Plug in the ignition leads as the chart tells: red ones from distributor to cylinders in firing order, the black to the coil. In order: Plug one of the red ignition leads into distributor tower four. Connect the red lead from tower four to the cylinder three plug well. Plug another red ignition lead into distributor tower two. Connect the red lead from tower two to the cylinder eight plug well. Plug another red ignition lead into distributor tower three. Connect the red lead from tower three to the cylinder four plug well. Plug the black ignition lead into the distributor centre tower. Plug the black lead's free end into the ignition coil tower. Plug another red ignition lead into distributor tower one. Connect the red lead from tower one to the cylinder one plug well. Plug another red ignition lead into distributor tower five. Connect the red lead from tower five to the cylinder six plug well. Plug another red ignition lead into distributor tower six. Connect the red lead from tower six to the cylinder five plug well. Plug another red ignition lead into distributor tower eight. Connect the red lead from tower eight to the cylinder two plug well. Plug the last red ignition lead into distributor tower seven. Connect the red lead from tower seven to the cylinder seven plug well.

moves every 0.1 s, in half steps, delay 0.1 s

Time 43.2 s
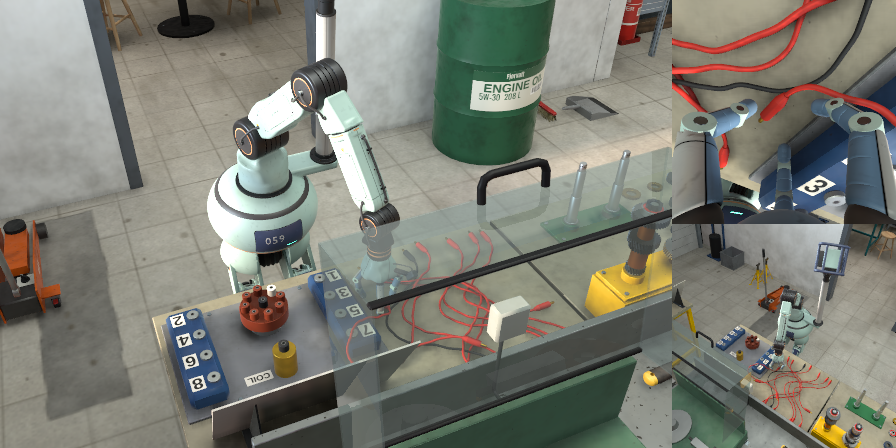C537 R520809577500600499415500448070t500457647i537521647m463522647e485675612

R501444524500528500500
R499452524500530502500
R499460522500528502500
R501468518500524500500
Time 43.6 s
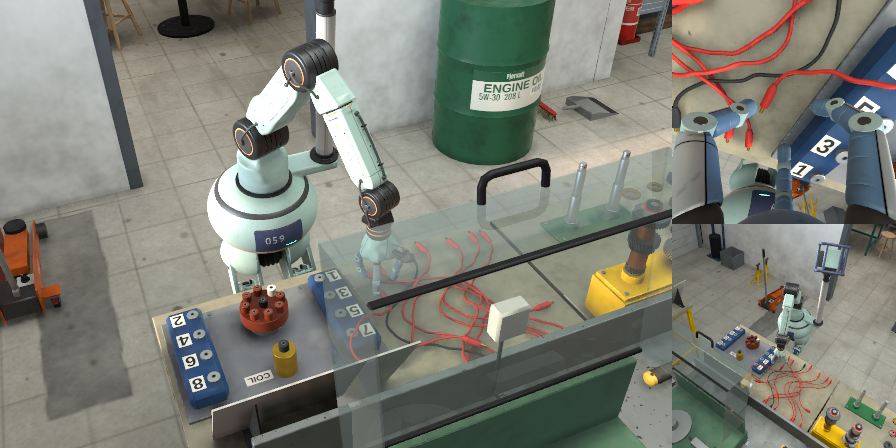C537 R520796582500600500406500465070t500457647i537521647m463522647e480666620

R501476514500518500500
R500486510502510500500
R500494504
hold
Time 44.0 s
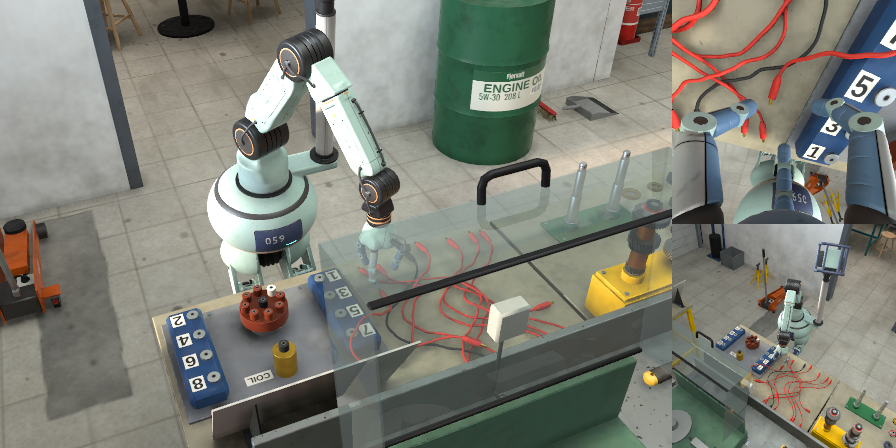C537 R520791585500600500402500478070t500457647i537521647m463522647e478663624

hold
hold
hold
R504518500500496500500t500512500i489494500m511494500
R508538500500490500500
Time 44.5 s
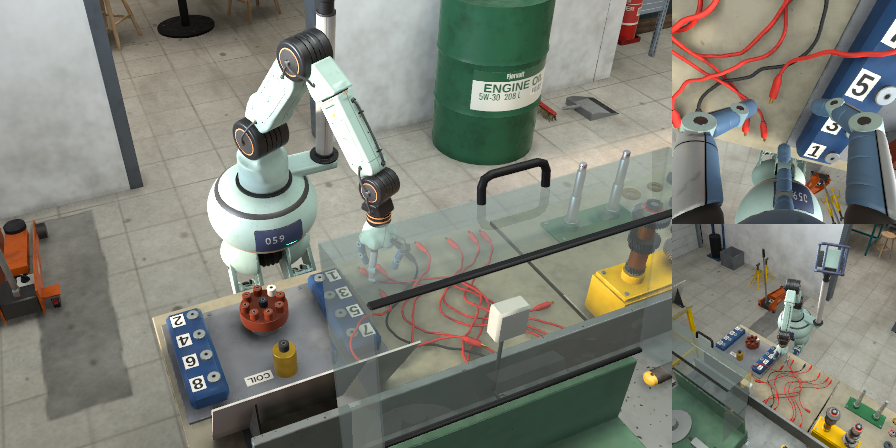C537 R520791585500600500402500478070t500457647i537521647m463522647e478663624

R512554497500484500500t500513500i489494500m511493500
R514564497500482500500t500504499i496498499m504497499
R512566497500482500500t500512496i486492495m514491494
R510562498498486500500t500504499i496498499m505497499
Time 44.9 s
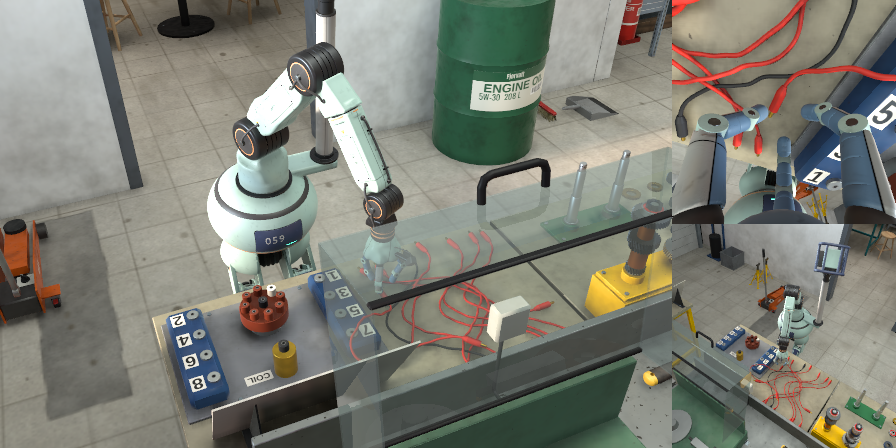C537 R523804585500600501406500467044t500471646i526515646m474515647e484669619

R506554500498490498500t500512496i485492494m515492494
R504544500t500498502i503501503m497502503
R500534500500498500500t500505499i493496498m506497498
R500524500t500494503i507504504m493504504
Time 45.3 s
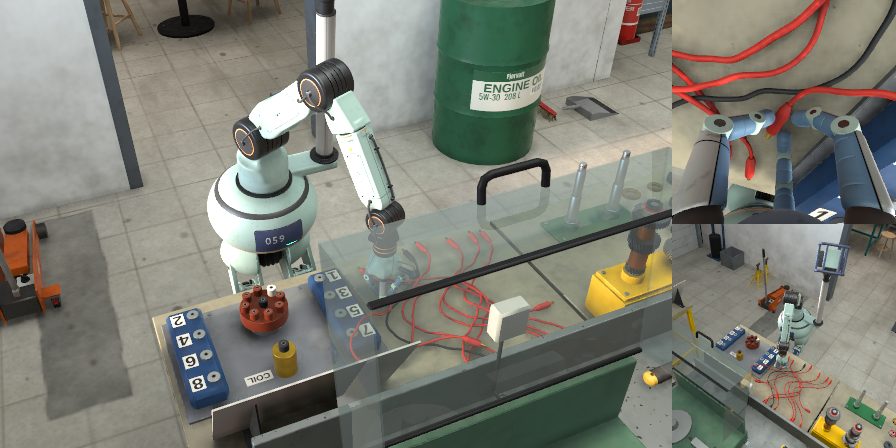C537 R524815584500600500408500461025t500478645i517510644m483510644e489677614

Rm495503502
R500504500m493504502
Rt500494502i505503502m494503502
Rt500494502i505503502m494503502
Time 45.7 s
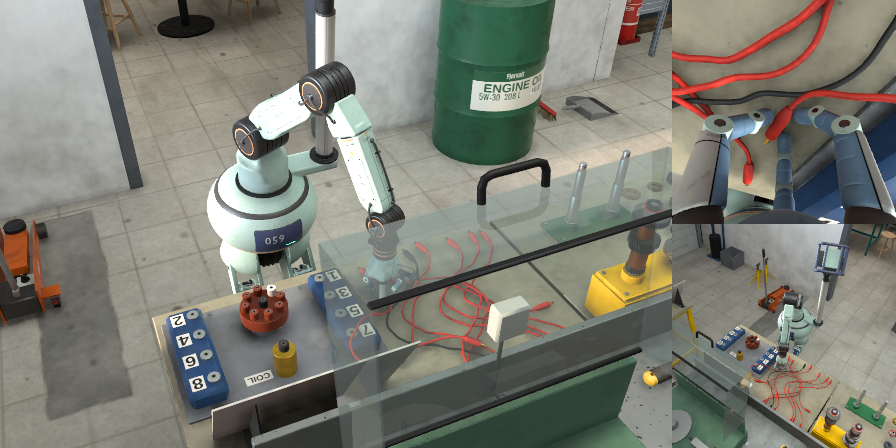C537 R524816585500600500408500461028t500478645i519511645m481511645e491679613

Rt500500502i499499502m500500502
Rt500502501i498499501m501499501
Rt500503501i497498501m502499501
Rt500505500i496497500m504498500
Ri496497500m504498500
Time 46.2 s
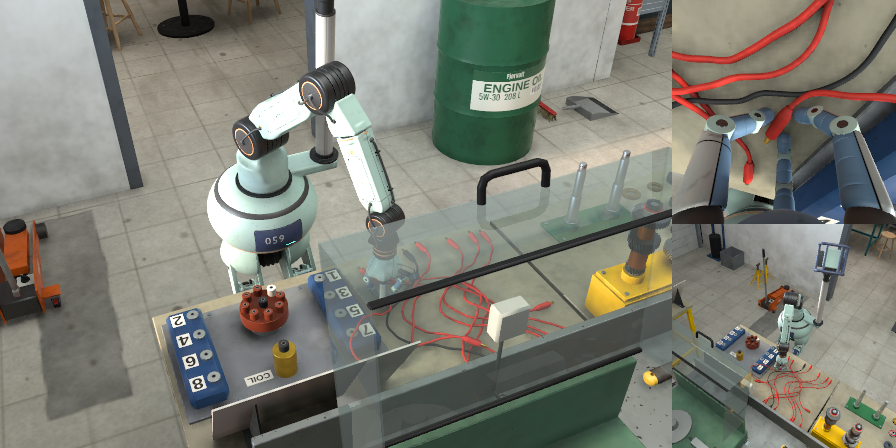C537 R524816585500600500408500461028t500478646i518511647m480512646e490679613

Rt500505500i496497500m504498500
Rt500499500i496497500m504497500
Rt500505498i494496497m505496497
Rt500515493i482490489m517490490
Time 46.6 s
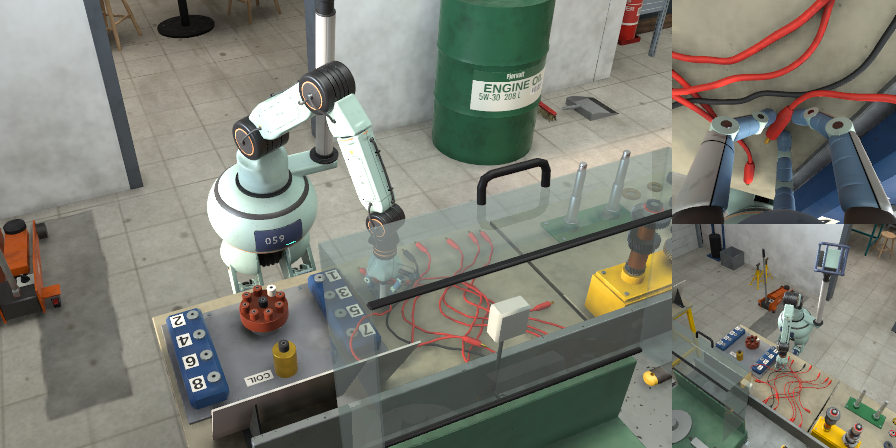C537 R524816585500600500408500461022t500481647i515509647m483510647e490678613

Rt500525487i473485480m526485481
Rt500526485i473483478m525485481
Rt500526485i477481480m519486486
Ri482481484m513486490
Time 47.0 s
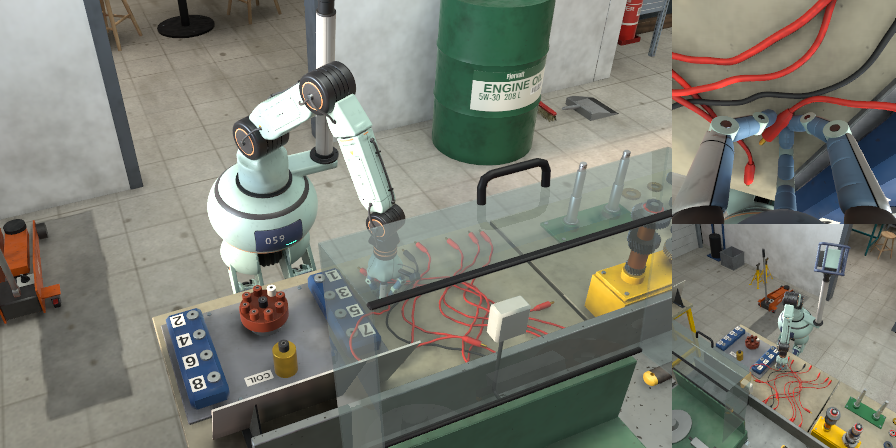C537 R524816585501600500408500461009t500482646i506509643m495507641e491679613

Rm512486490
Ri482480483m512485490
R496502498i483479483m511485490
R498480498500498502500
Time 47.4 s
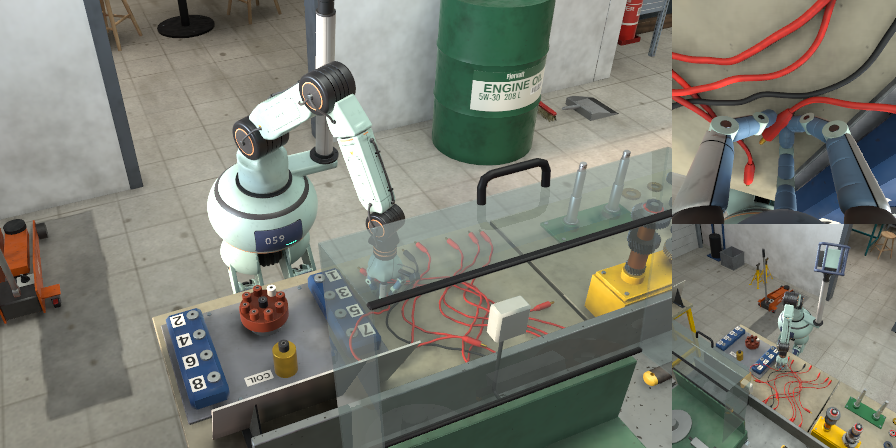C537 R524816585501600500408501461009t500482646i507508643m495507641e490679613

R502448498500494502500
R508410496500482500500t500527484i484478483m510485491
R514386491500468500500
R519378487500458502500m509485491
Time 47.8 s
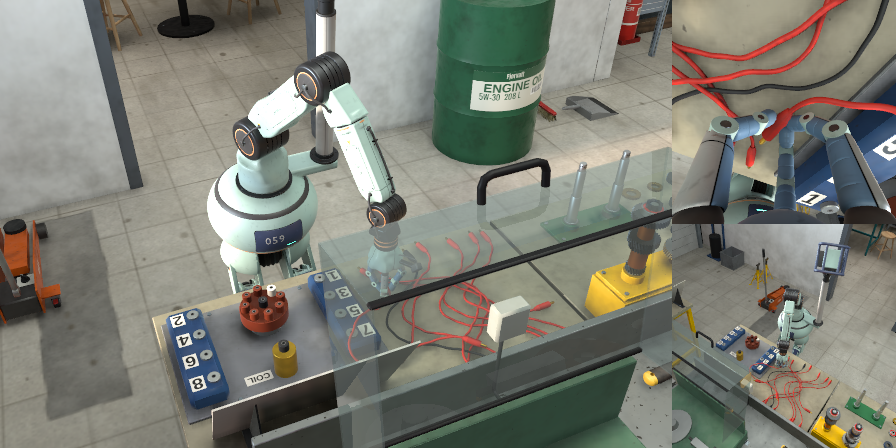C537 R525805584500600500411500454008t500482646i507508643m495506641e486672617

R523378485500452502500
R525380483500448502500i485477483m507485492
R525380485500446500500
R525382485502446500500
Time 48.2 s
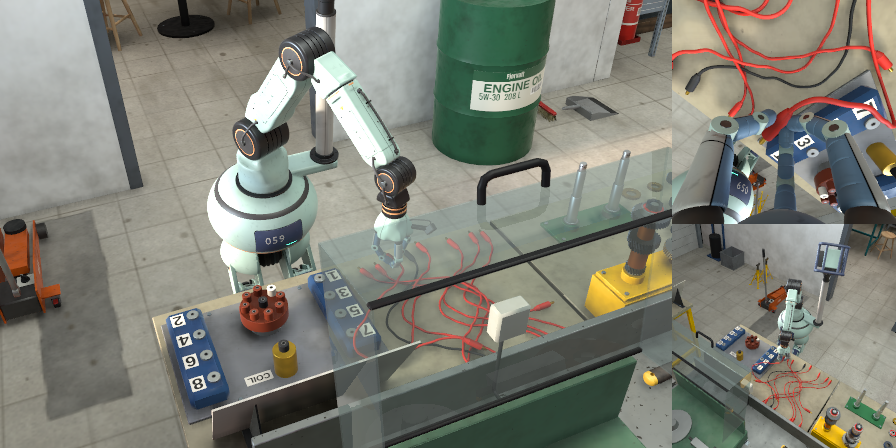C537 R530778581500600499433500426008t500482646i507507643m495506641e478662626

R525382485500446500500t500528483i486476484m506485494
R525382485498448496500
R523378485498452490500m505485494
R519380487497458480500
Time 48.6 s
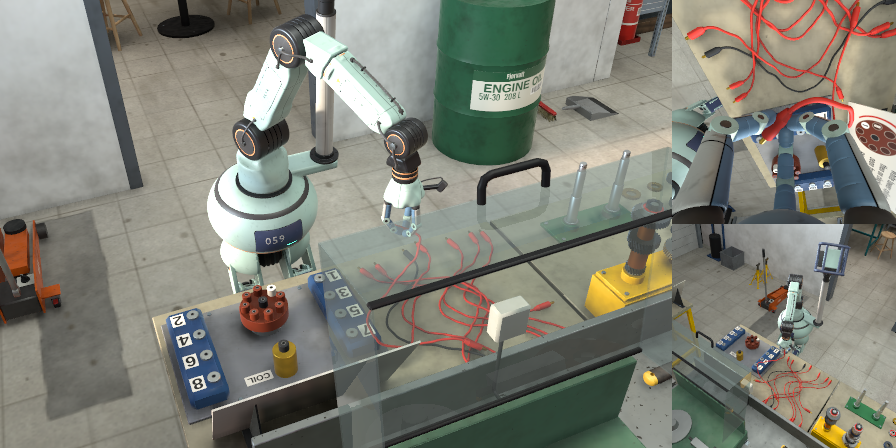C537 R535752578502600499468500405008t500481646i507507643m495506642e473657631

R515380487495464470500t500528482i487475483m503485494
R511384487496472458500
R510390490498478452500
R510396490500480450500t501529482i487476484m502486495
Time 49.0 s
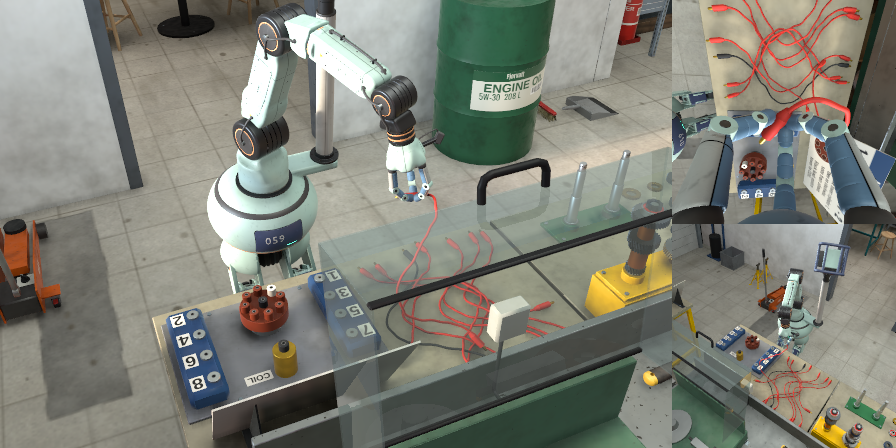C537 R540725575525597499495500400008t500481646i507506643m495505642e464652637

R510396490502482450500
R509400488504482450500t501530481i488476484m501486495
R511402487506482448500
R511406487508482448500t501530481m500485496
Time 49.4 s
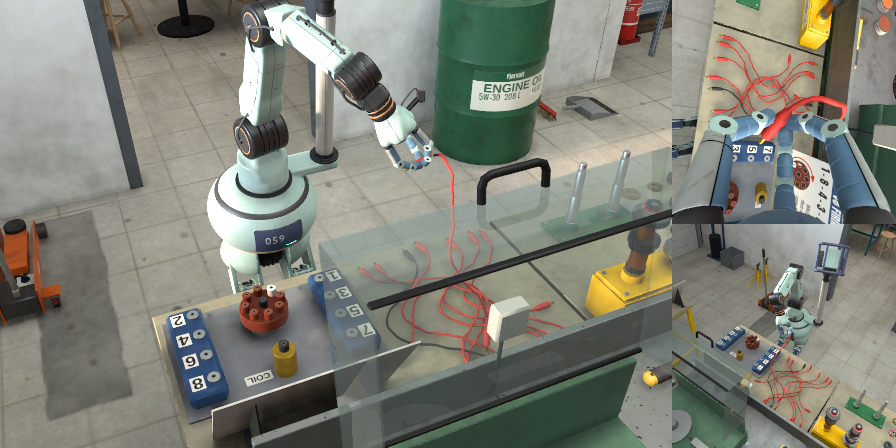C537 R543701573559581506510500400008t500481646i507506643m494505642e457649641

R505426488510484451500
R489498488508488466500
R473576487505492480500t501530481i488477485m500485496
R459612488504498490500
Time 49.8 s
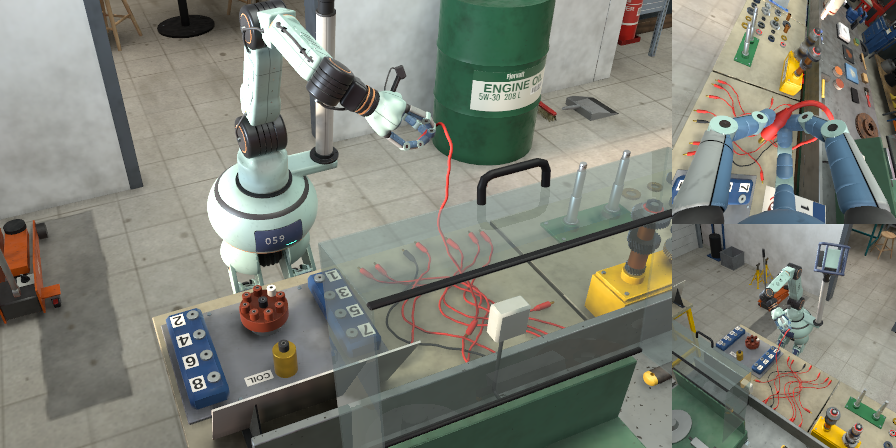C537 R544687571581556517521500402008t500481646i507506643m494505642e455650638

R447614488502500496500
R429604487500500496500
R415594482500498496500
R405580480502498498500t501531480m500485496
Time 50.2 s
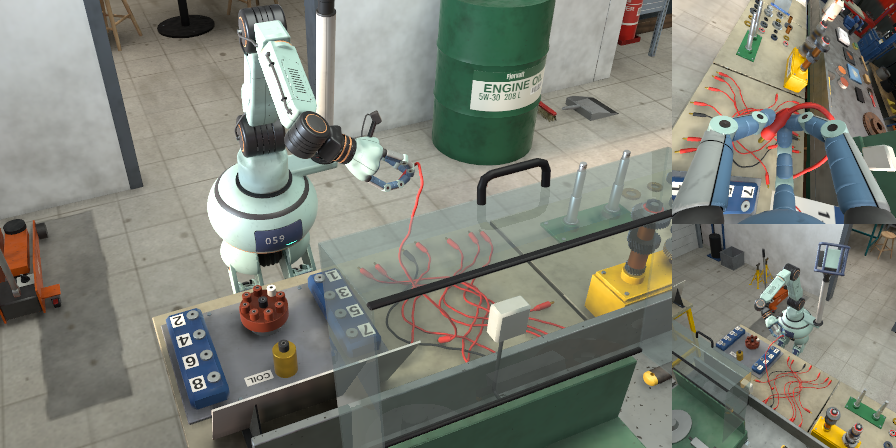C537 R532711567584550519522500402008t500481646i507506643m494505642e453651634

R399570479502500498500
R393562477502500496500
R391560475502500496500
R391558475502498496500
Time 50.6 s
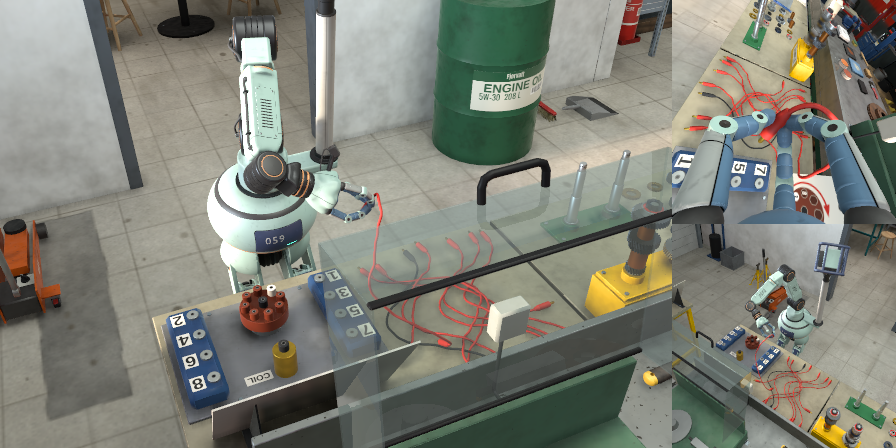C537 R510727562586547519522500402008t500481646i507506643m494505642e449654625

R391558477502498496500
R391560475502500496500
R393560475502500496500
R397566477502498494500
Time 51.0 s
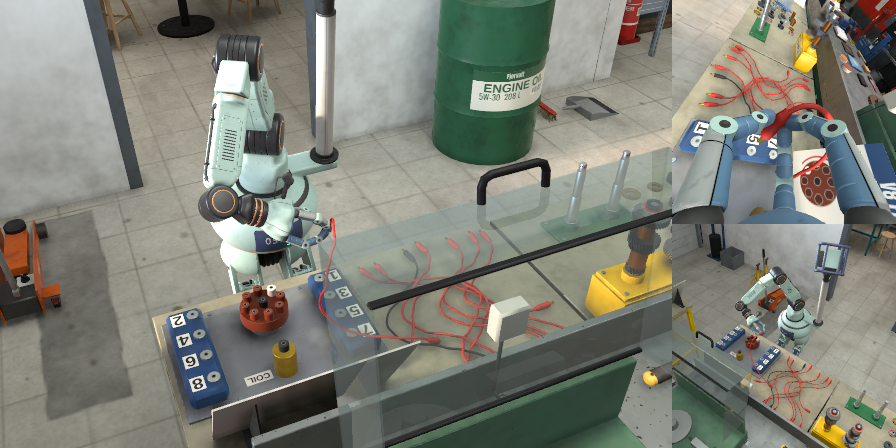C537 R486740557588543519522500402008t500481646i507506643m494505642e441661613

R399574477502498492500
R409584476503500488500
R421592480503500484500
R439598485503500482500
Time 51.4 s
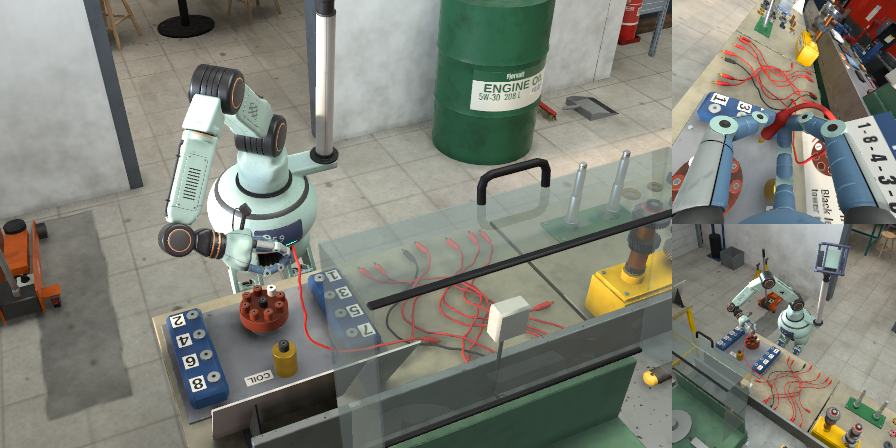C537 R464755552591536521522500402008t500481646i507506643m494505642e428674599

R459594490505500484500
R480576495503500486500
R494556498502500490500
R500530502t501531479i489477486m499485496
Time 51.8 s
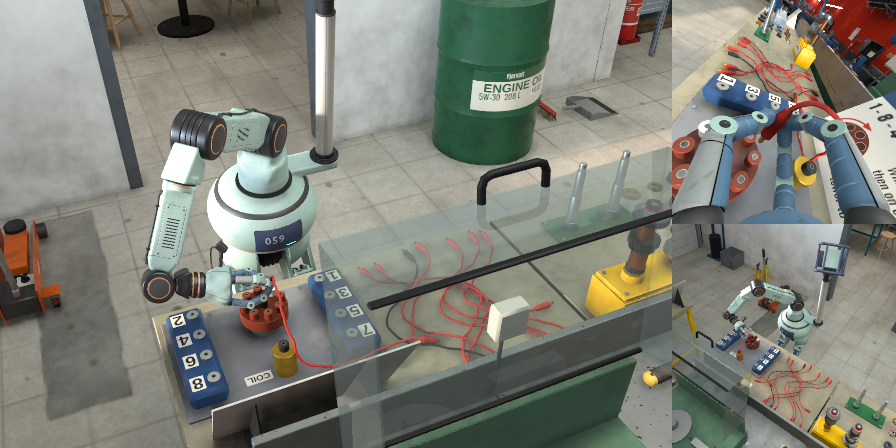C537 R454775549595523522522500403008t500481646i507506643m494505642e418695587

hold
R500500500
hold
hold
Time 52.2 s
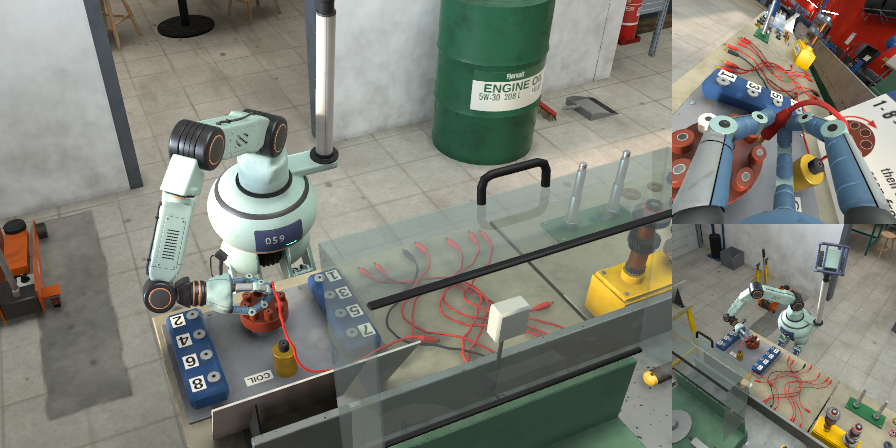C537 R454779549595521522522500403008t500481646i507506643m494505642e417698585

hold
R498504498
R496510494t501527484i492480489m498488498
R494514490t501525486i494482491m496489499
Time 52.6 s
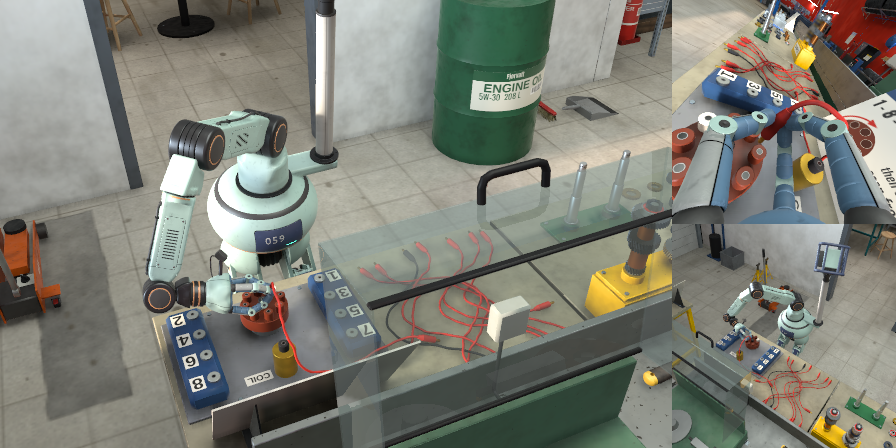C537 R454779549595521522522500403008t500481646i507506643m494505642e417699585

R494516490t501522488i496483493m496491500
R498518494t501521489i497484494m496492500
R504516496t501520490i498485495m495492500
R506514498t500519491i498486495m495493500
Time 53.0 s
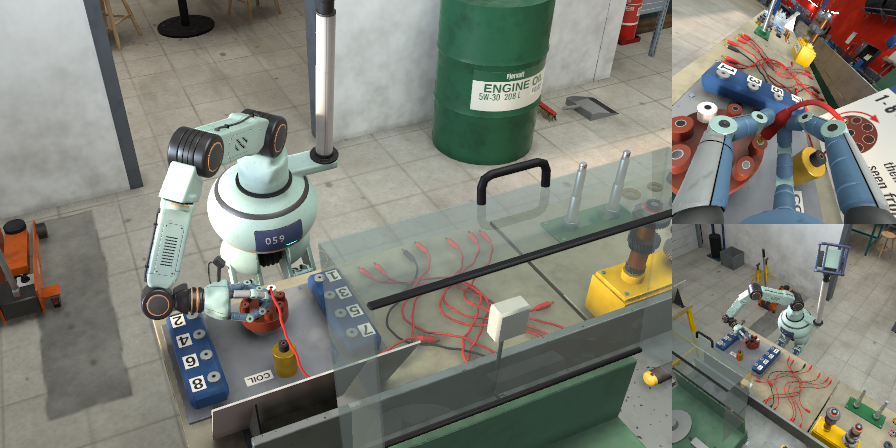C537 R453782547595521522522500403009t500480646i507506644m493505643e416702584

R504510500i499486495
R498506502t500518491i499487495m495494500
R492502502m495494501
R490502504
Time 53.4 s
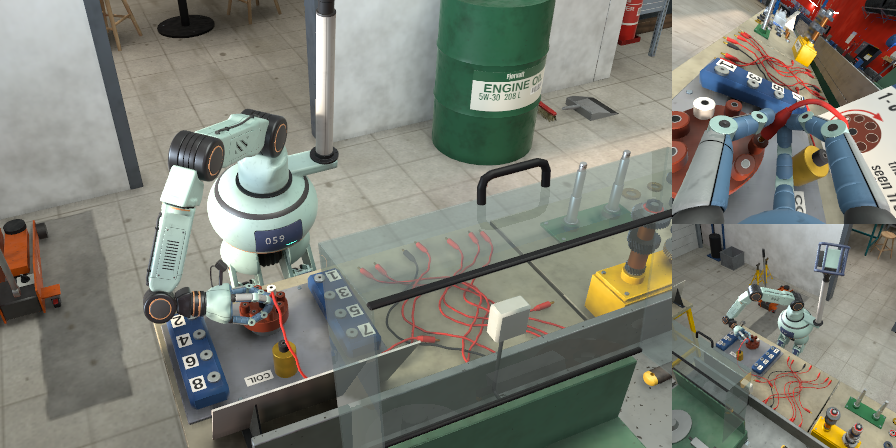C537 R453785547595521522522500403010t500480646i508507644m493505642e416704583

R488504505
R488504505
R490504504
R494506502
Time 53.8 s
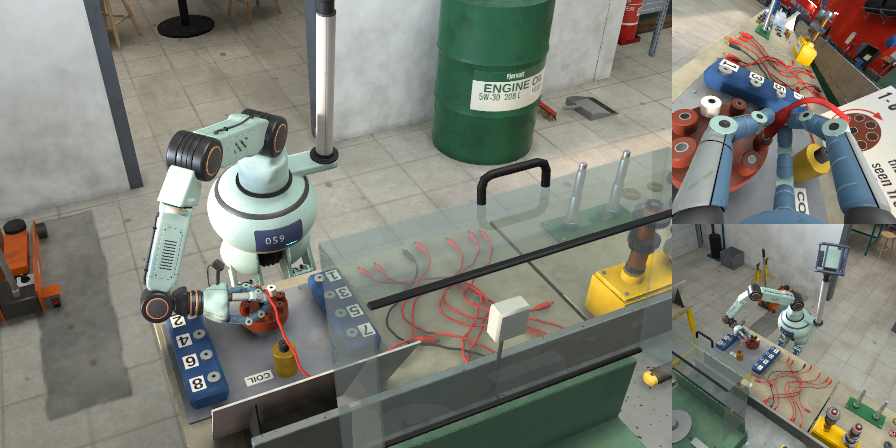C537 R451785548595521522522500403011t500480646i510506644m493506643e415704584

R498508500t500517492i496489496
R500508498
R502508498
R502508498
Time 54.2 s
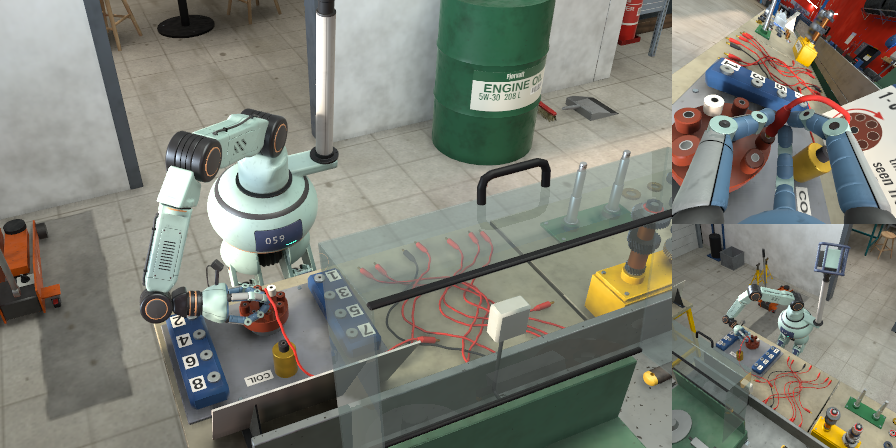C537 R451785548595521522522500403012t500480646i511506645m493506643e414705583

R504508500
R504506500
hold
R500504500500502500500t501517492i494489494
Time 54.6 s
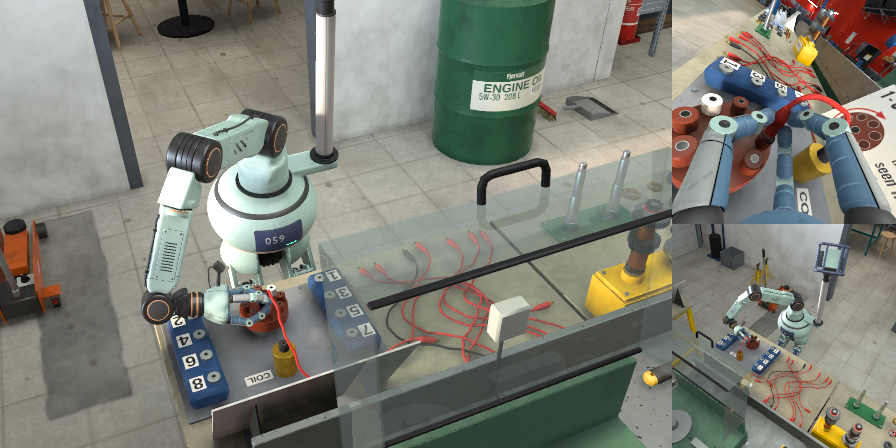C537 R452786548595521522522500403012t500480646i511506645m492506643e415705583

R498504498
hold
hold
hold
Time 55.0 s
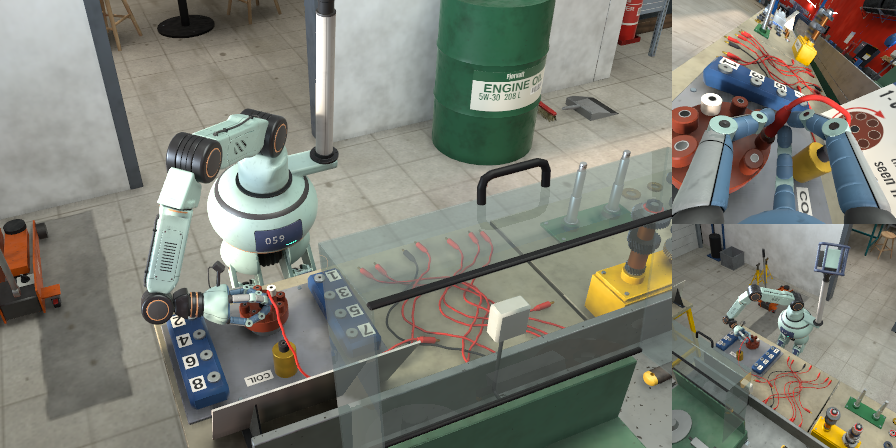C537 R452786548596521521522500402012t500480646i511506645m492506643e414705583

Rt501517492
Rt501517492
Rt501517492
Rt501517492
hold
Rt501513494i495493496m497495500
Rt500504498i499497499m499498500
R500502500t500499500i501500500m499501500
Rt500497500i503501500m497502500
R500502500498500502500t500496500i504502500m495502501
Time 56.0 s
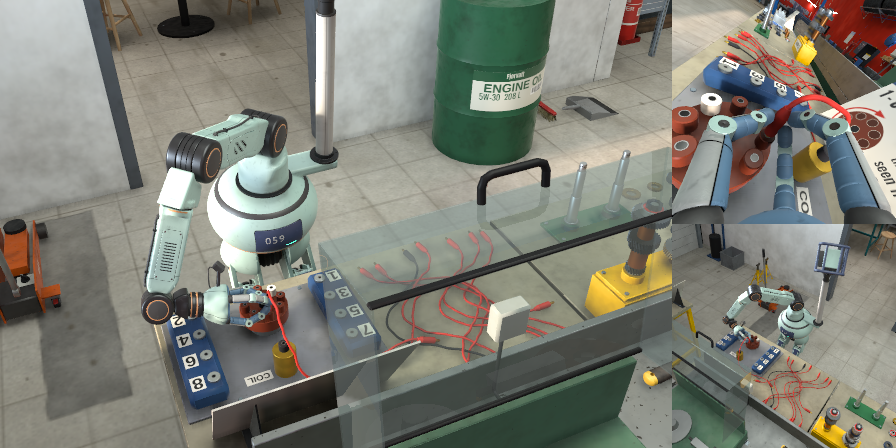C537 R452786548596521521522500402013t500479646i511507645m492506643e414705583

R500500500498500506500
R500498502498500510500i503501500m497501500
R500496502497500516500t500501500i504502501m495502501
R500496500495500522500i504502501m495503501
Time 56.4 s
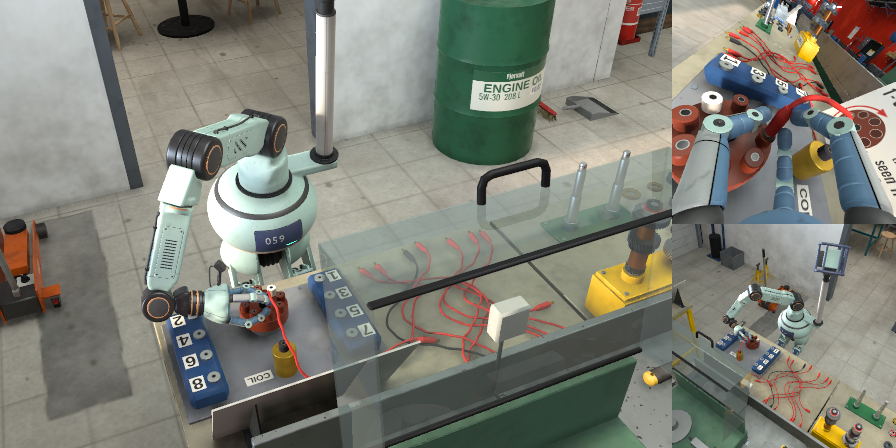C537 R452787548595525521522500402022t500475646i515509645m488508644e415703584

R502494502493498528500i504502501m495503502
R502494502492498534500i503502501m495502502
R502494502492500536500
R504494502492500534500i502501501m497501501
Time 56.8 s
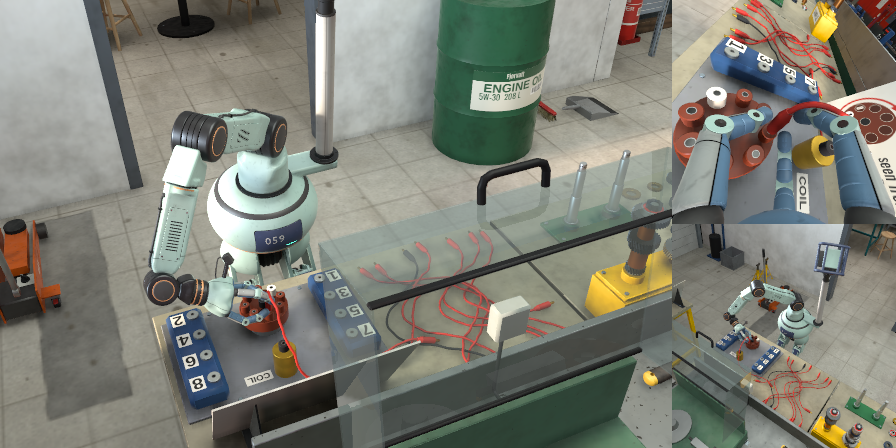C537 R452786548587545520522500402028t500476646i519511646m483511646e419692588

R504494502492500536500
R506496502494500536500i502501500
R506496502494500536500i502501500
R506496502492500536500
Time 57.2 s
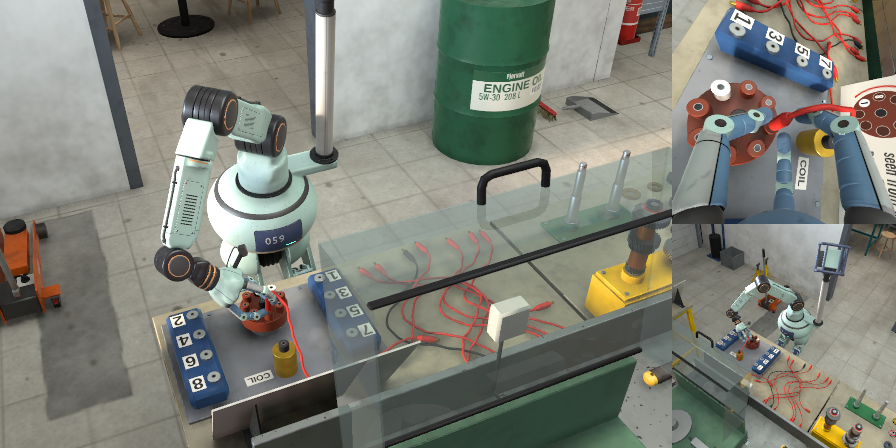C537 R452786549572567516522500402030t500476647i519511646m480512646e427680595

R506496504492500536500i503501501
R506498504492500536500i504501501
R508500502492500536500
R508500502494498536500i504502501
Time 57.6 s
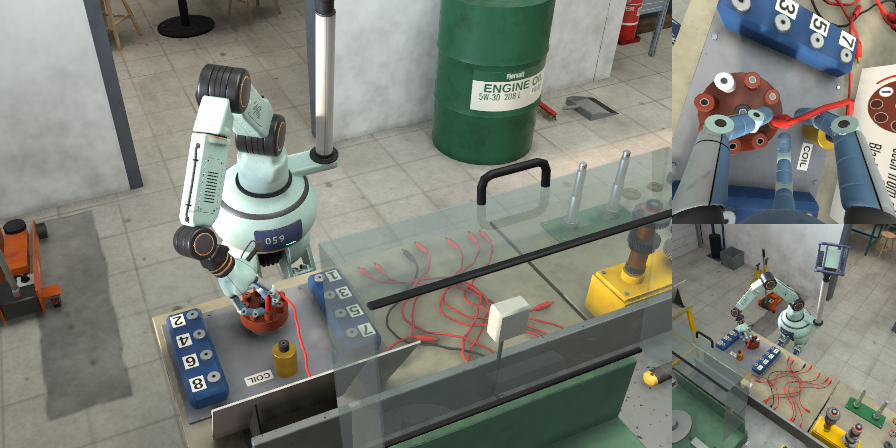C537 R452786549551585511521500402030t500476647i519512646m480512646e435671602

R508500504494498536500i505502501
R508502504492500536500
R510502504492500534500
R508502502493500532500i504500501
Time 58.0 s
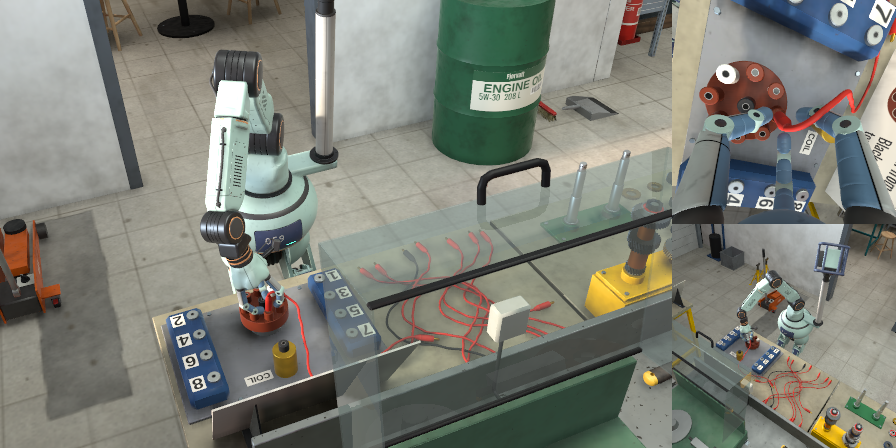C537 R453786550527596506521500402031t500476647i521513646m480512646e442665608

R506502502495500528500
R506502502495500524500i503499501
R506504504497500518500i502499501
R504504502499500514500
